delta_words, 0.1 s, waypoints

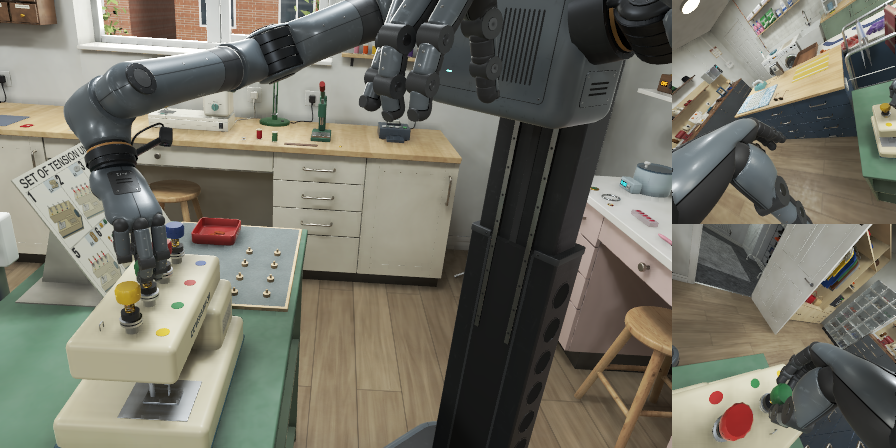R -243 349 626, -1 100 -1, 58 0 -81, 27, tips 17 25 124, 25 69 125, 6 70 124, -13 40 67. L 83 56 393, 0 100 0, 78 0 62, 96, tips 17 13 122, 29 -106 123, 6 -107 125, -18 -107 121. Camera 597, 2 40 92, 100 -6 0

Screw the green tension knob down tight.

R right 2 up 1 ccw 4 tipright 1 close 5t500503500i500497500m500498500r500500499 L right 0 tipaway 0
